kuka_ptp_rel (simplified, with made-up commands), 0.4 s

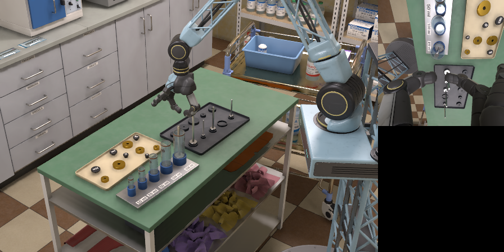R joints 28 27 16 114 -11 41 31, 620 -149 225, -2 1 -100, 80 -60 -2, 16, tips 0 -21 158, 30 125 157, 0 18 161, -30 125 157. Torso joints 625. Camera 464 1643 1300, 6 -84 -53, -100 -7 0

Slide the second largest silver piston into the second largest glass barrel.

PTP_REL {A1 7.53, A2 1.68, A3 -1.27, A4 0.60, A5 -1.11, A6 -3.41, A7 -7.41}
GRIP(16.2)
SET_torso({t1 0.9})
